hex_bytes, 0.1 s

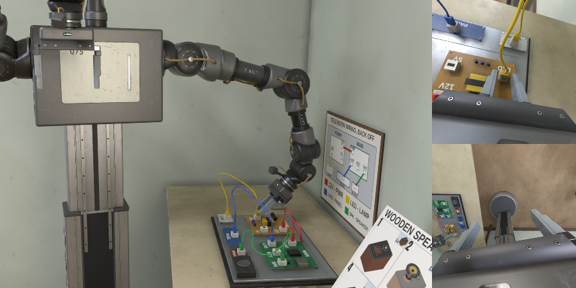R -327 96 1061, 0 100 0, -94 0 -35, 110. L 173 579 1599, -69 72 -8, -11 0 99, 30. Base. Camera 640, 0 21 98, 100 -2 0

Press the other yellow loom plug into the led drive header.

80080080080080080000081F805777800800800BAC800800800
